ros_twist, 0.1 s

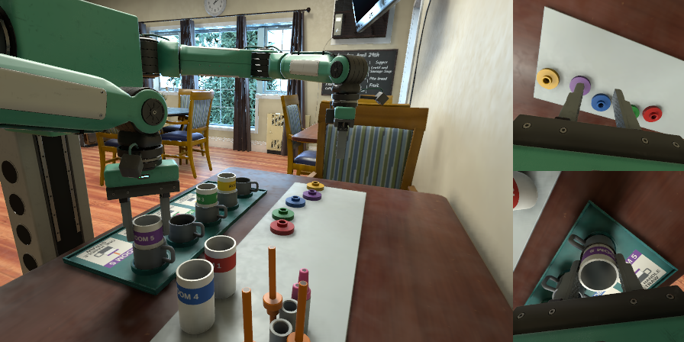R 445 -183 76, 0 0 -100, -70 -72 0, 48. L 716 251 158, 0 0 -100, 15 -99 0, 42. Base. Camera 791 -539 326, -36 89 -28, 93 38 2

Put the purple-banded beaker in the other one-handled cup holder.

right_twist: {linear: {x: 0.000, y: 0.000, z: 0.000}, angular: {x: 0.00, y: 0.00, z: 0.00}}
right_gripper: {position: 0.060}
left_twist: {linear: {x: 0.000, y: 0.000, z: 0.000}, angular: {x: 0.00, y: 0.00, z: 0.00}}
left_gripper: {position: 0.042}
cmd_vel: {linear: {x: 0.000, y: 0.000}, angular: {z: 0.00}}
